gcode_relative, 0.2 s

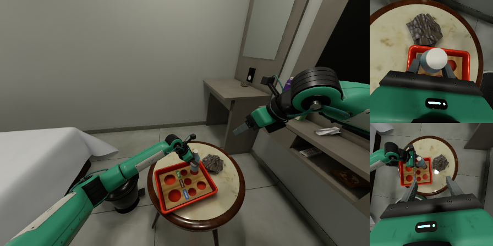R 506 -220 933, 51 24 -83, 43 -90 0, 76. L 653 -65 609, 18 -58 -80, -96 -30 0, 51. Base. Head 0 32. Camera 144 -1 1183, 85 0 -53, 0 -100 0

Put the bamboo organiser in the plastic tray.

T2 G91 G1 X1.5 Y1.7 Z-12.3 A-0.4 B0.0 C0.0 S41.3
